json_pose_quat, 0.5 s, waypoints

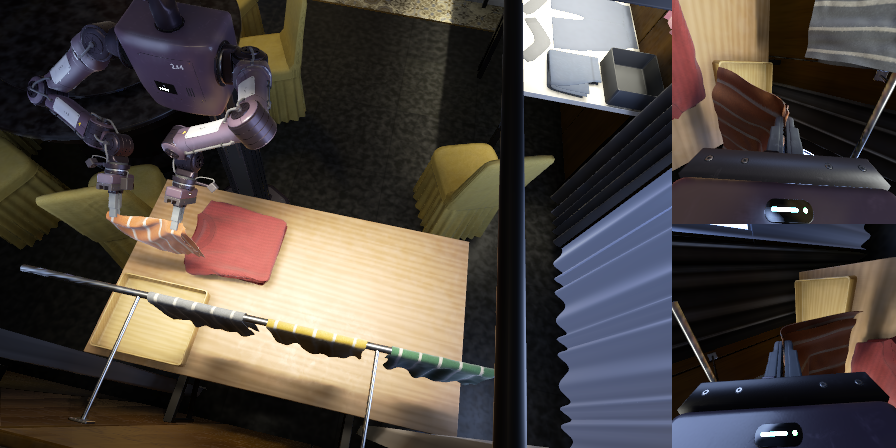R 502 -115 1176, 82 7 -57, -57 0 -82, 3. L 502 81 1178, 82 -6 -57, 57 0 82, 2. Base. Camera 929 626 2265, -45 -6 -89, -21 98 4
{"right": {"position": [0.502, -0.115, 1.176], "rotation": [0.349, -0.638, 0.615, -0.305], "gripper": 0.003}, "left": {"position": [0.502, 0.081, 1.178], "rotation": [0.347, 0.636, 0.616, 0.308], "gripper": 0.002}, "base": [0.000, 0.000, 0.000]}

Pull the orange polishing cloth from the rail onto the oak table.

{"right": {"position": [0.502, -0.116, 1.176], "gripper": 0.004}, "left": {"position": [0.501, 0.080, 1.178], "rotation": [0.346, 0.636, 0.617, 0.308], "gripper": 0.000}}
